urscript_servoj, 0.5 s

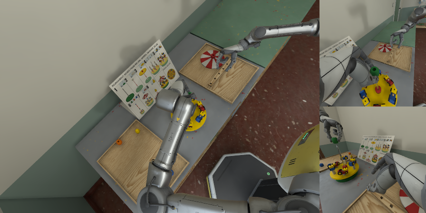R joints 26 76 -39 105 126 -34 -14, 569 -311 173, -15 64 -75, 89 41 18, 21, tips 14 24 134, 17 77 135, 7 47 80, -11 43 71. L joints 55 44 -49 117 73 -62 40, 582 1 276, -29 -32 -90, -73 68 -1, 15, tips 15 -28 134, 16 -71 135, 7 -48 68, -11 -47 60. Torso joints 822. Base. Camera 340 355 1013, 38 -27 -89, -75 -65 -13
servoj([0.4593, 1.3265, -0.6777, 1.8336, 2.1991, -0.5999, -0.2469]) # right
rq_move(202) # right
set_thumb([0.014, 0.024, 0.134]) # right
set_index([0.017, 0.077, 0.135]) # right
set_middle([0.007, 0.047, 0.080]) # right
set_ring([-0.011, 0.043, 0.071]) # right
servoj([0.9644, 0.7687, -0.8490, 2.0350, 1.2786, -1.0779, 0.6969]) # left
rq_move(218) # left
set_thumb([0.015, -0.028, 0.134]) # left
set_index([0.016, -0.071, 0.135]) # left
set_middle([0.007, -0.048, 0.068]) # left
set_ring([-0.011, -0.047, 0.060]) # left
set_torso([0.822])
set_base([0.000, 0.000, 0.0000])

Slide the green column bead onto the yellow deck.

servoj([0.4589, 1.3262, -0.6769, 1.8330, 2.1999, -0.6004, -0.2479]) # right
set_index([0.017, 0.077, 0.136]) # right
set_middle([0.007, 0.047, 0.079]) # right
servoj([0.9590, 0.7639, -0.8511, 2.0305, 1.2733, -1.0705, 0.6930]) # left
rq_move(255) # left
set_thumb([0.015, -0.042, 0.130]) # left
set_index([0.018, -0.058, 0.132]) # left
set_base([0.000, 0.000, -0.0004])
